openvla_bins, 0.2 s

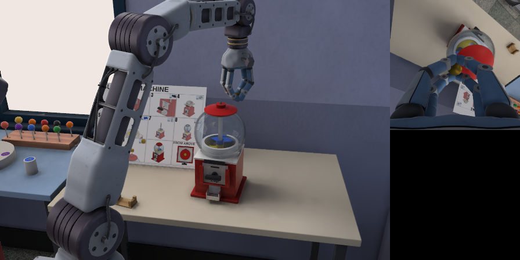R 130 -108 1199, 3 91 42, -93 18 -32, 0, tips 20 -2 144, 18 7 146, -18 3 144, -18 -3 144. Base. Camera 728, -1 -91 -41

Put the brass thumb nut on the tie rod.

109 122 123 125 91 114 0 128 128 128 128 128 128 128 128 128 128 128 128 128 128 128
